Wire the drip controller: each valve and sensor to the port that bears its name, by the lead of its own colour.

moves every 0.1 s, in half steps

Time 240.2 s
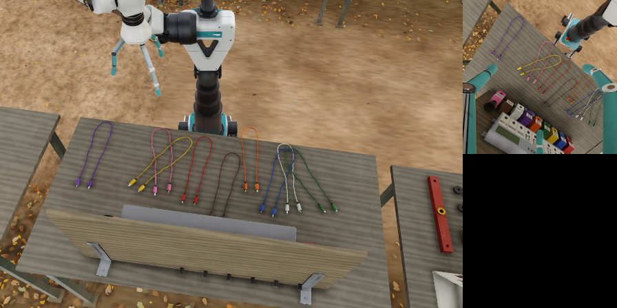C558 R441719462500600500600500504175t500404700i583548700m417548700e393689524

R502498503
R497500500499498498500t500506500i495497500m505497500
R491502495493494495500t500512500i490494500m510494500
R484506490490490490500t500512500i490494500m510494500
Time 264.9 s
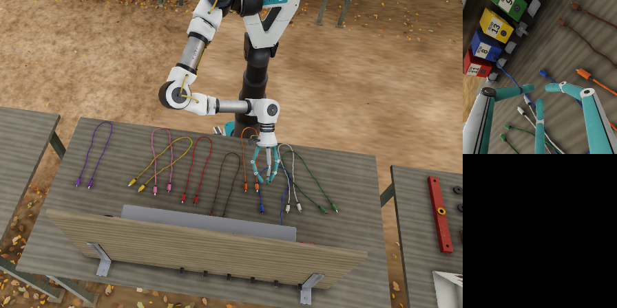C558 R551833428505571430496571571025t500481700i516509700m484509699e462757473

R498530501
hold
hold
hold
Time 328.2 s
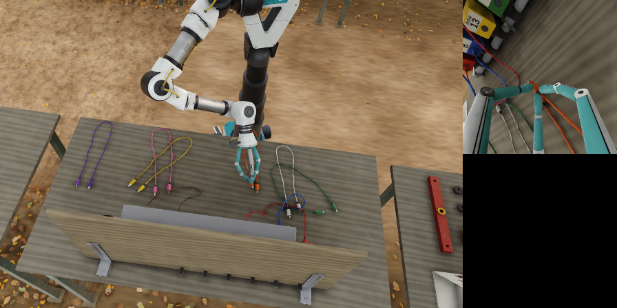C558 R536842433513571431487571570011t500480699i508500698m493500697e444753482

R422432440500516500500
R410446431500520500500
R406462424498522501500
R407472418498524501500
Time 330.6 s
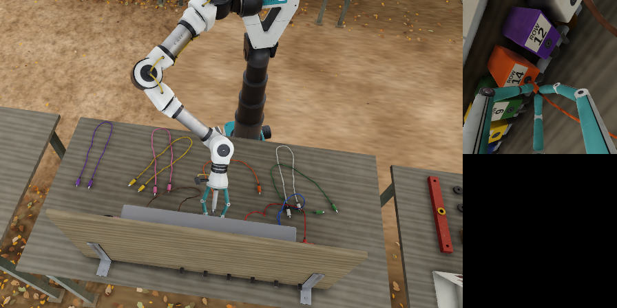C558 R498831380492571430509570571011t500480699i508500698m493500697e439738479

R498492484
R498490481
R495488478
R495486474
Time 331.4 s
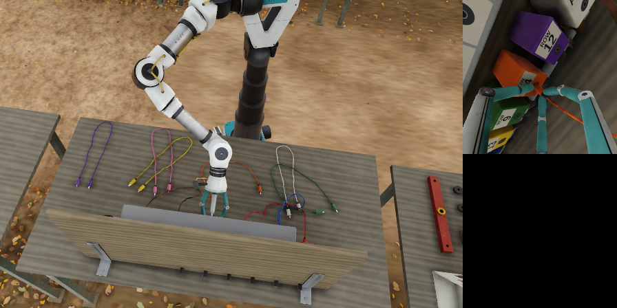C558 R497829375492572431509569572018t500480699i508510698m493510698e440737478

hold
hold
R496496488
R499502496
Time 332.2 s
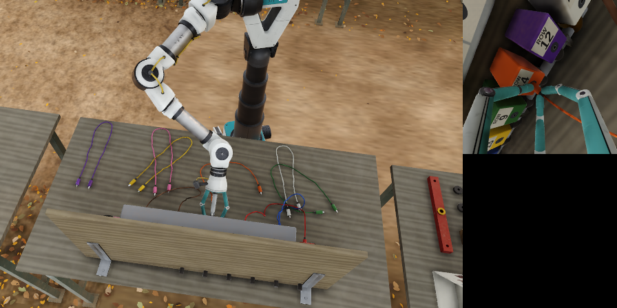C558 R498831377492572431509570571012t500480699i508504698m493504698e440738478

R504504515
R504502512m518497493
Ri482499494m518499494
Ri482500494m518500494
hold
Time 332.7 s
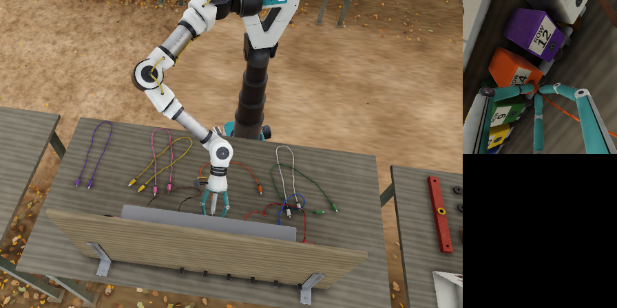C558 R498831377492571430509570571011t500480699i508501698m493501698e440739478

hold
Rt500502500i510510502m489510502
Ri511512502m487512502
Rt500501500i512512502m486513502
Ri505503501m495503501
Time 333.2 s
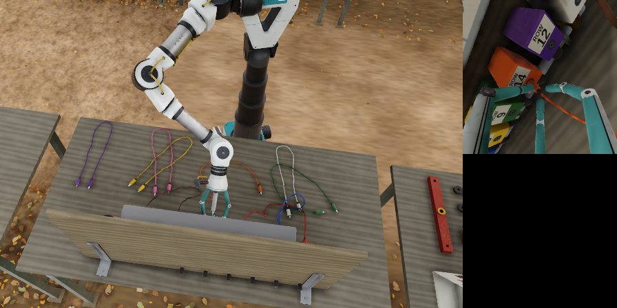C558 R498831378492571430509570571029t500481699i517512700m482512699e440739478

R502494506t500501500i499498500m502498500
R504488518m504496500e494490502
R506476533
R509464554i499499500
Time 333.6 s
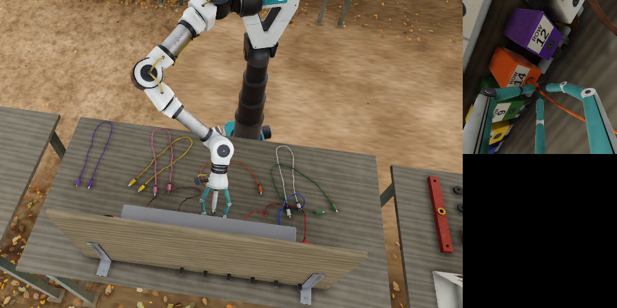C558 R499830380492571430509570571025t500482699i517510700m484510699e439737479

R517458576500498500500
R526456597500496500500
R540466611498492501500
R553482619500486500500
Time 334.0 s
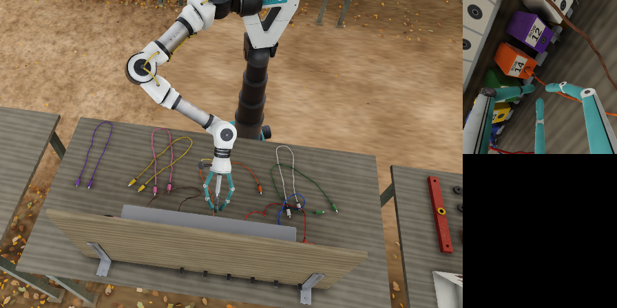C558 R502824395493571430507570571024t500482699i516510700m484509700e434735483

R563496618500482500500
R569504616500480500500e496512508
R572508614500480500500
R575508614500478500500
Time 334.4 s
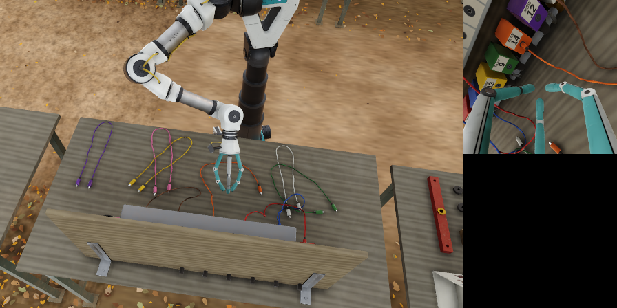C558 R514824414501571430499570571024t500482699i516510700m484509700e433738485

R577510613500476500500
R577510613500476500500
R577514610500478500500
R578516609500478500500
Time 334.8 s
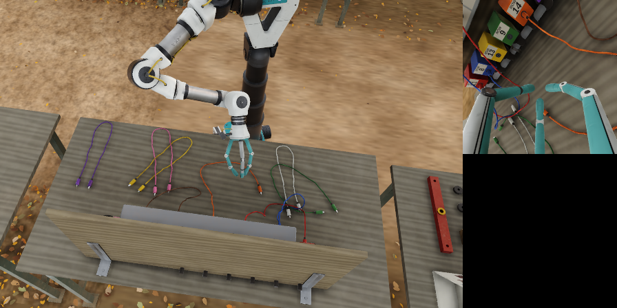C558 R527826433510571430490570570024t500482699i516510700m484509700e436744484

R579524603500480500500
R579534593500482500500e553552483
R570542569500488500500
R555550538500492500500
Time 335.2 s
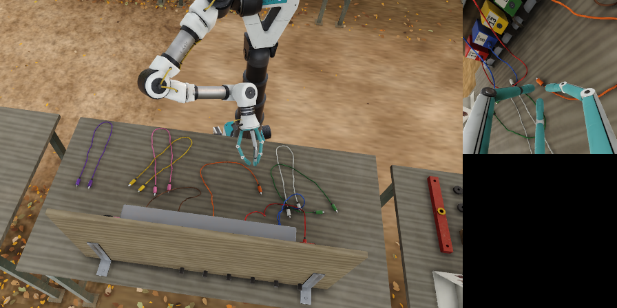C558 R541831448517571432482570569024t500482699i516510700m484509700e445753481

R537542514
R518528504
R508510501500498500500
hold
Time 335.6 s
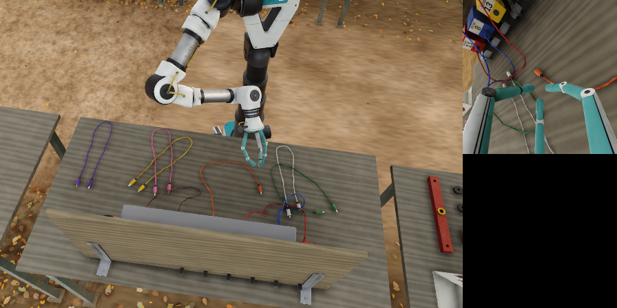C558 R545837450518571432481570568024t500482699i516510700m484509700e450757480

hold
hold
R502508480t500505500i496497500m504497500
R504518456500502500500
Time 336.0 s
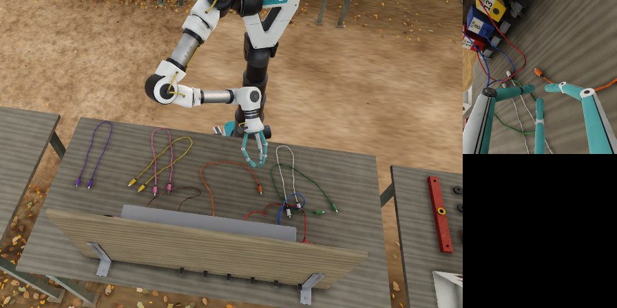C558 R546838448519571432481570568020t500484699i514508700m486508700e450757480

R505528435i495497500m504497500
R507534428500504500500t500510496i487493495m513493495
R508540435t500501500i499499500m501500500
R507548448
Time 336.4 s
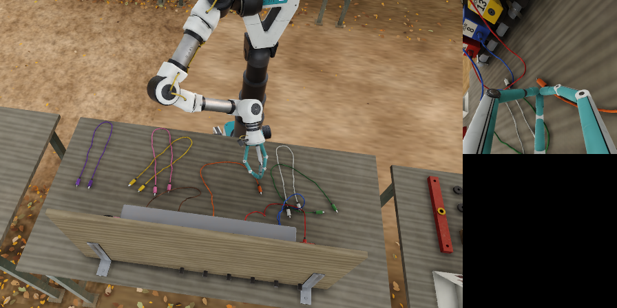C558 R546845437517571432482570569005t500491698i507504698m493504698e452757478

R505550465e518510496
R505546478e516510498
R504536489
R502528496
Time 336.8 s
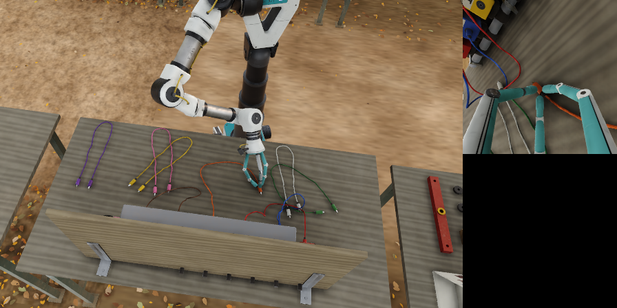C558 R547852432517571432482570569012t500488699i511506700m489506699e455759478

hold
R501506502
Ri500502500
hold
hold
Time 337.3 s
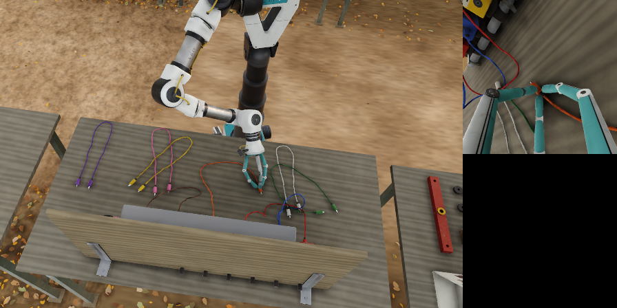C558 R547853432518571432482571569011t500487699i511505699m489505699e455760478

Rt500488500i478490490m522489490
Rt500486499i477489489m523489489
Rt500486499i480490491
Rt500499500i481498493m519498493
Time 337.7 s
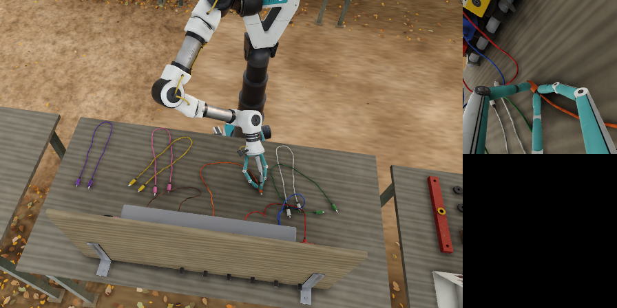C558 R547854432517571432482570569016t500473699i507498696m493497696e455760478

Rt500505501i481500494m519501494
Rt500507501
hold
hold
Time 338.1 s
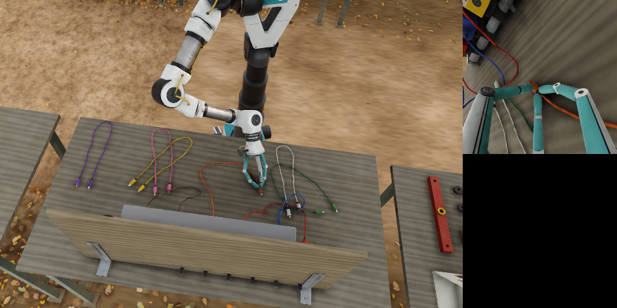C558 R547854432517571432482570569011t500480700i507500697m493500697e455760478

hold
R501480502
R498460501
R496434498500502500500
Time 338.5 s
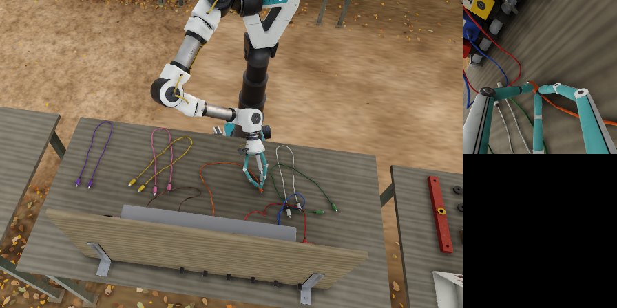C558 R547850432517571432482570569011t500480700i507500697m493500697e455759478

R488416494
R479396486497506500500
R467386480498508501500
R456380474498512501500e447430501
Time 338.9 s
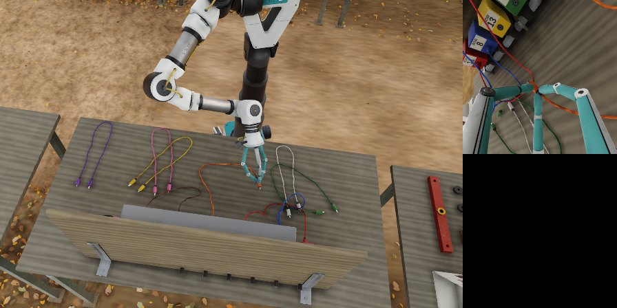C558 R542834429515571431485571569011t500480700i507500697m493500697e449751477

R447384468500514500500
R439388462500516500500
R430396456500516500500
R423404451498518501500
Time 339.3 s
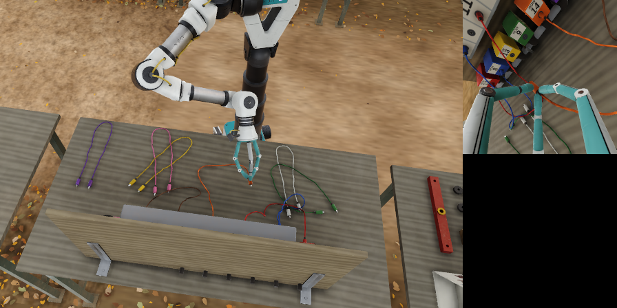C558 R531815422509571430491571570011t500480700i507500697m493500697e440739479

R417412446497518500500
R411422443498518501500
R406432439500518500500
R404444436500518500500e451454541
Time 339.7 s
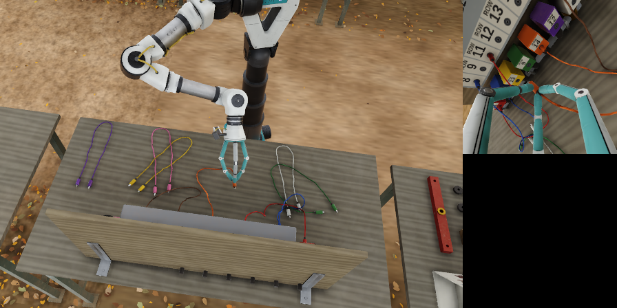C558 R515803412502571429498571571011t500480700i507500697m493500697e430731485

R400454431498518501500e454460542
R399464427498516501500e460466539
R398472423498516501500e466472534
R404478418497514500500
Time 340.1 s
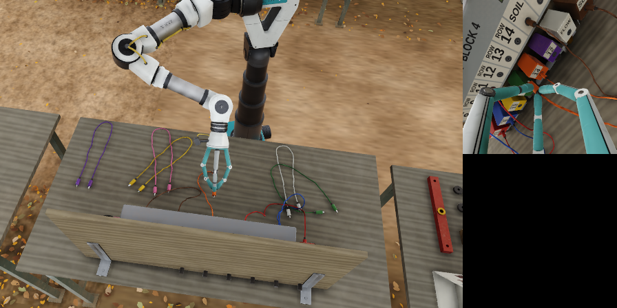C558 R497797399495570429505571570011t500480700i507500697m493500697e423724491

R415486415499512498500
R431492417500510500500
R450498420
R469500435498504501500
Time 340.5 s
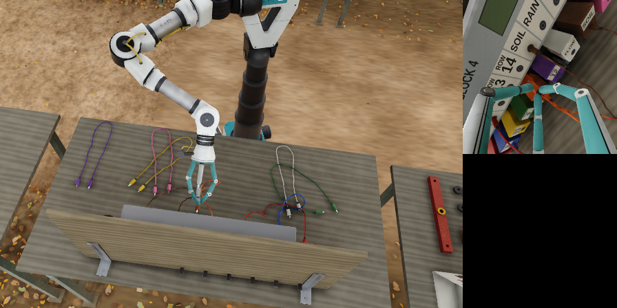C558 R485796385492571430509571570011t500480700i507500697m493500697e423723492

R483502450
R493502472
R498500488
hold
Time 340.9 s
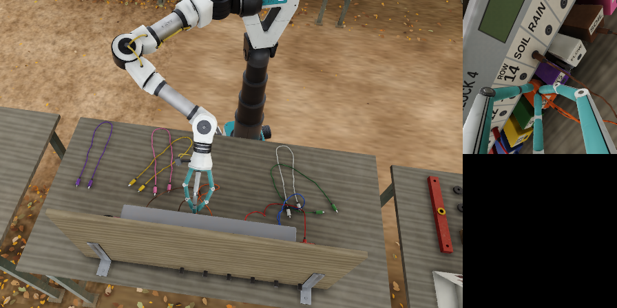C558 R483797380491570429509571570011t500480700i507500697m493500697e424723490

R501496502
hold
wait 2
R502498496502500499500
R503498490502498499500
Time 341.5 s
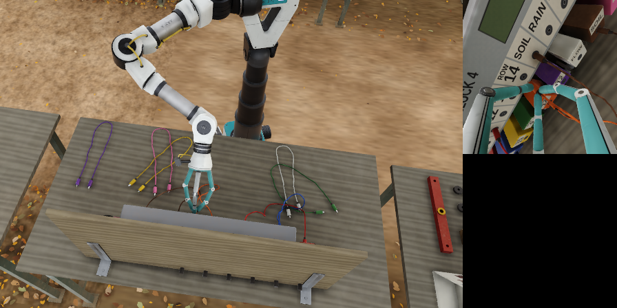C558 R483797379491570429509571570011t500480700i507500697m493500697e424723490

R500498484503498500500
R502498483503498500500
R499498483
R500496484
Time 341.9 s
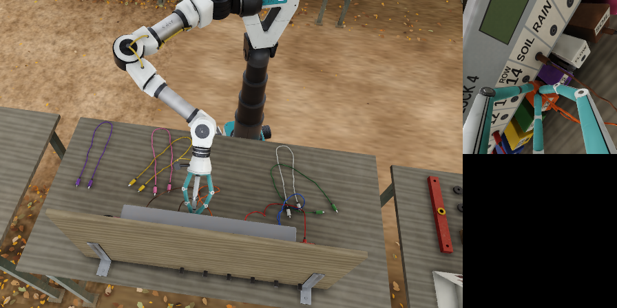C558 R483798376492571430509570571011t500480700i507500697m493500697e426723488

R500496484
R499494486
R498494484
R499490483
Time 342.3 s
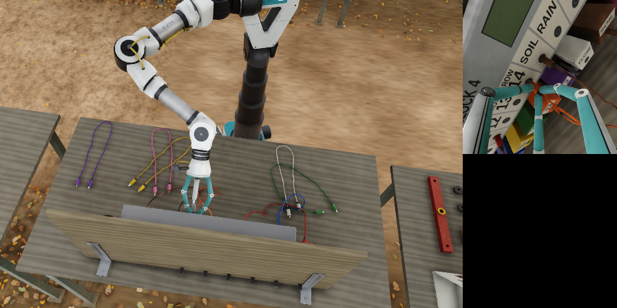C558 R483797373492572431508570571011t500480700i507502697m493502697e427723487

R498488478
R496488475
R496488472
R495488471
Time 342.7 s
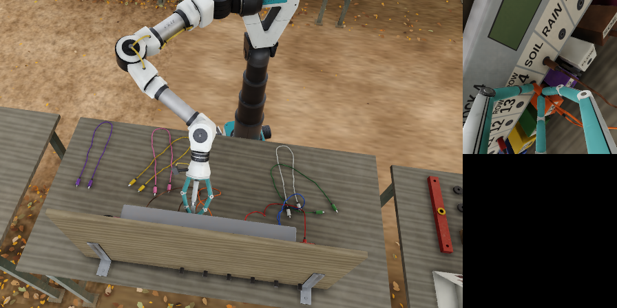C558 R482796371492572431508569571016t500480700i507508698m492508698e428722486

R495488468t500501500i481490492m519490492
R495488468m519490493
R496492475
hold
